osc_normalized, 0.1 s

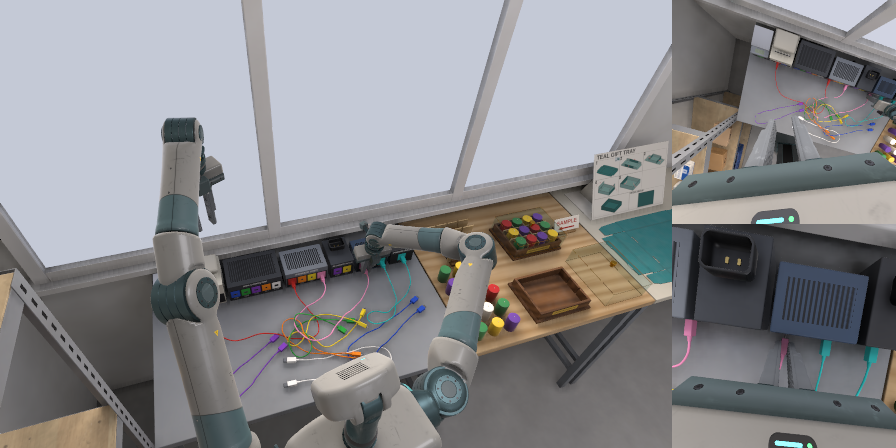R 677 -426 48, 22 -4 -98, -18 -98 0, 12. L 644 117 572, 1 0 -100, 25 -97 0, 30. Base. Camera -183 212 1348, 61 -35 -71, -47 -88 3

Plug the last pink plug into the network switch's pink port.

[0.025, -0.007, 0.002, 0.000, 0.000, 0.000, 1.00, -0.002, -0.001, 0.001, 0.000, 0.000, 0.000, 0.54, 0.000, 0.000, 0.000]
